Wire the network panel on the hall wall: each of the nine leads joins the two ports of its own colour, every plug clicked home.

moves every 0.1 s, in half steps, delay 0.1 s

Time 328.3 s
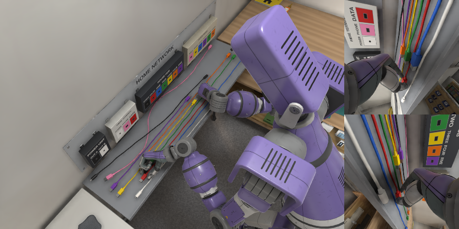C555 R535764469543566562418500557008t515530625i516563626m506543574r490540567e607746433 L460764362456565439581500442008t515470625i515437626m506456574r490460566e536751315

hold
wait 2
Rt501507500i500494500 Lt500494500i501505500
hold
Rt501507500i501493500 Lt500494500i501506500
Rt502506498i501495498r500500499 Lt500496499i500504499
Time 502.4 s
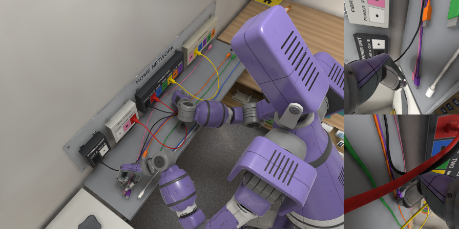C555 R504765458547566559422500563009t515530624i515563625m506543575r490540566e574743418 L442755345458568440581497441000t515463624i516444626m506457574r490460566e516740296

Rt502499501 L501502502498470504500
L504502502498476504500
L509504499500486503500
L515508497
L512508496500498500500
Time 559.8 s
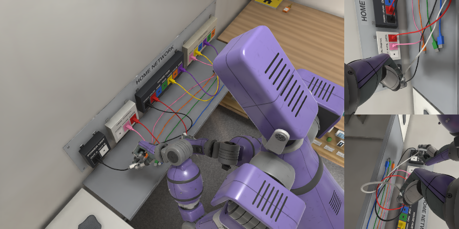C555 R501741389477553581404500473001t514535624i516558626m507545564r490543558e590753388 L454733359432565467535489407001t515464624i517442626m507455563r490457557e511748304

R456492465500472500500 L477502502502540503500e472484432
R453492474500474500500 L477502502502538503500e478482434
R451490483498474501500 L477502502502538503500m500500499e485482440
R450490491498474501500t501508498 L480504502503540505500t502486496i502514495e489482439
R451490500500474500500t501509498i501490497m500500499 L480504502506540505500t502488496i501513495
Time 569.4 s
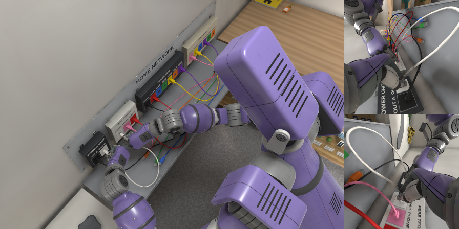C555 R443738390433558546443500418000t515540625i516556626m506544567r490541558e553732412 L428739371433557547442500418000t517462624i517446626m506456568r490460560e490729277

R484502516r500501499 L475500510m500500497
R482504520 L474500511
R479504522m500501498r499501499 L471500511t499488496m500499498r500499498
R478504525
R477506526 L472502510
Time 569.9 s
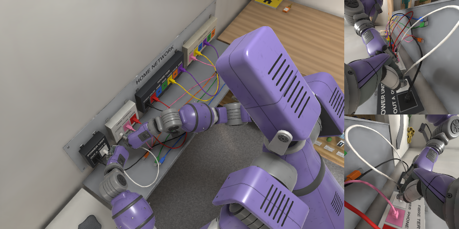C555 R442738390432558546444500417000t517541625i516558626m506544564r490542556e552731413 L427739372434557548442500419000t518461624i518446626m506456564r490458557e489729278

R476506529 L479502508
R476506532 L486500505
hold
R480504527
R483504521 L485500506
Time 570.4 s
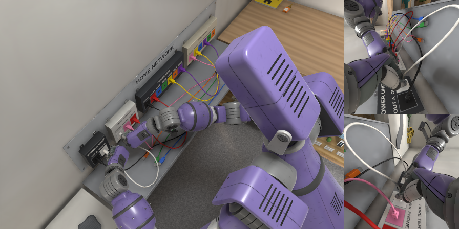C555 R441738391432558545444499417000t520541625i516557626m506545563r489542556e551730413 L428739372433557548442500418000t518462624i518446626m506455563r490458556e489729278

R490504517
R489504515
hold
hold
R485504518
R485504520
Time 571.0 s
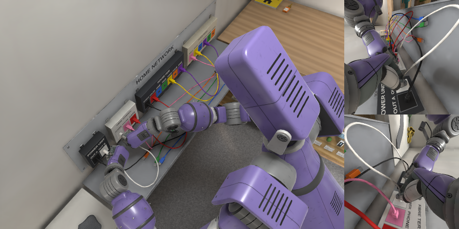C555 R442738391432558546444500417000t519541625i516557626m506545563r489542556e552731413 L428739372433557548442500418000t518462624i518446626m506455563r490458556e489729278

R482504523
R478504528
R475504530
R474504533
R476502532
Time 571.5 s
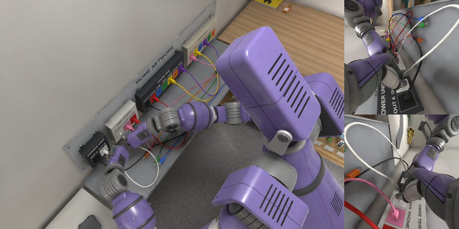C555 R441738391432559545444499417000t520540625i516557626m506545562r489542556e551730413 L428739372433557548442500418000t518462624i518445626m506455563r490458556e489729278

hold
R476502529
R478504528
R480506527
R481506525
R484506526
R486504525
R487502519
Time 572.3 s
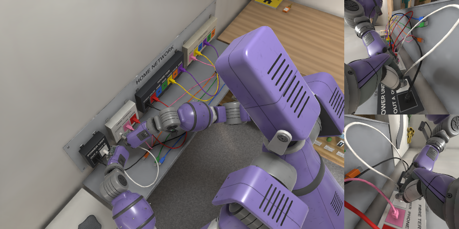C555 R441738391432558545444499417000t520540625i516557626m506545562r489542556e551731413 L428739372433557548442500418000t518462624i518446626m506455563r490458556e489729278

R489502515
hold
hold
R495502506t498515495r500501500 L492500503500498500500m500500499r500499500
R500500500500500500500t497509496i502490496m500500502r501500502 L498500501t498493498i500508497m500501502r500500502
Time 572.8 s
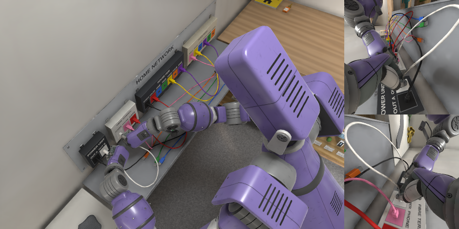C555 R441738391432558546444500417000t519540625i516557626m506545562r489543556e552731413 L428739372433557548442500418000t518462624i518446626m506455563r490458556e489729278

R499500498t497498498i501499498m500499507r501498506 L498500501500500500500t498501500i499499499m500501507r500501505
R502498499t496491499i499506499m500500507r500498506 L500500500t498507500i498492500r500501507
R513488491t497491500i499507500m500499508r500499506 L500496497t498507500i498491500
R530476484t498492500r500499505 L505492497t498507500i498491500m500500502r500501505
R552464483500502500500t499497500m500499504 L511488492t499503500i499497500m500500502
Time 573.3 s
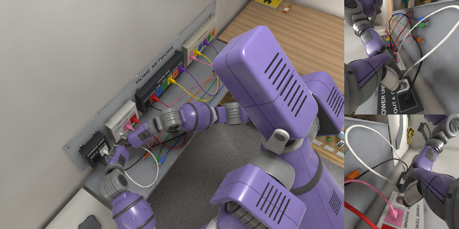C555 R443736389432558545444499417007t515532624i515562625m507544572r490541563e552731413 L428738371433557547442500418006t515468624i515438625m507456570r490459563e490729277

R569460493500504500500i500501500e527500532 L516486489m500500502
R579466518499512498500t500501500i500499500e540502543 L518484485m500500502
R580480544499520498500i500499500e550516523 L520484486m500500502r500500501
R574492560497528500500e555528505 L520486483500496500500
R565500564497534500500 L518486485500494500500t501499500
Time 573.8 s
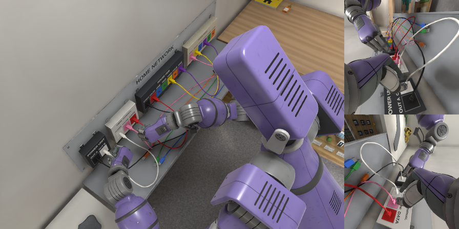C555 R462729394437558552436499423008t515530624i515563625m507543574r490540566e561734419 L433735368433557547443500418009t514470624i515436625m507456573r490460566e491728272

R559504566499538498500 L517488483500488497500e515508487
R555502564499540498500 L514490485500482497500
R554502563497540500500 L515494487499476498500
R554502563497538500500 L517492486499472498500
R554504563499538498500 L517492486500470497500
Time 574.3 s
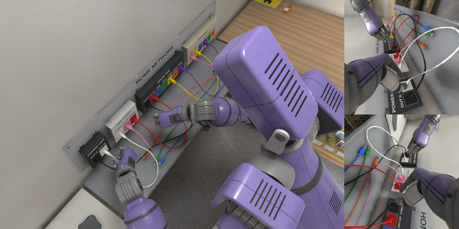C555 R478729411458560568414497449008t515530624i515563625m507543574r490540566e572739419 L437732363427558536456501410008t515470624i515436625m507456574r490460566e495730269

R552502564499538498500 L514494485499470496500
R552502564499538498500 L513494484499470496500
R551502562499538498500 L513496484500470497500
R554502563497538500500 L513496484500470497500
R554502563497538500500 L512498482499470498500
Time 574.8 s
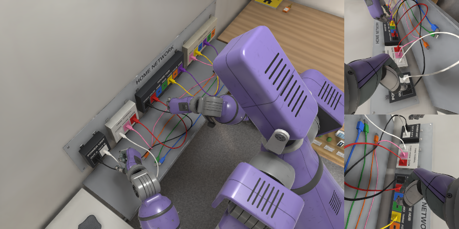C555 R493730428483562577402497481008t515530624i515563625m507543574r490540566e579741419 L440731358422561515482502402008t515469624i515436625m507456574r490460566e501735271

R552502564499538498500 L512498482499470498500
R551504562499538498500 L512498482499470496500
R552502564497538500500 L510498483499468496500e519524533
R552502564497538500500 L509500481499468498500e518522536
R552502566499538498500 L509502481499470498500e516518533
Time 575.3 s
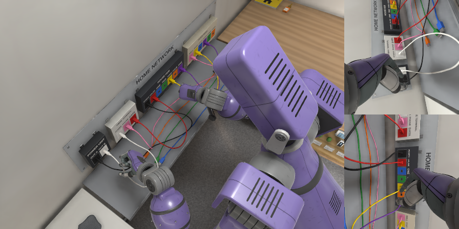C555 R508730445510564576401498515008t515530624i515563625m507543574r490540566e584742420 L443730353423563493510502401008t515469624i515436625m507456574r490460566e506741278

R550502565499536498500 L509502481499470496500e512514531
R554500567499538498500 L509502481499470496500e511514534
R557502570497538500500 L509504481499468496500e511512534
R559504571497532500500 L508504480499472498500e510510528
R559502571499526498500 L507502478499476498500e508508519
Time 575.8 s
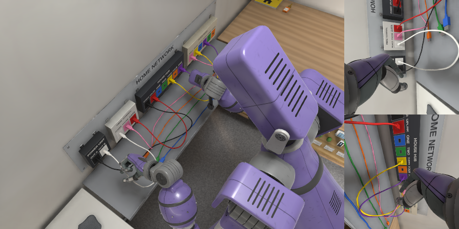C555 R523731462535566567412499547008t515530624i515563625m507543574r490540566e588740423 L446731347430565472537501407008t515469624i515436625m507456574r490460566e510745286

R554502563499518498500 L507502478499482498500
R544500552500510500500 L506502484499490498500
R534502537 L505502487
R524500527 L505502489500498500500
R513500515
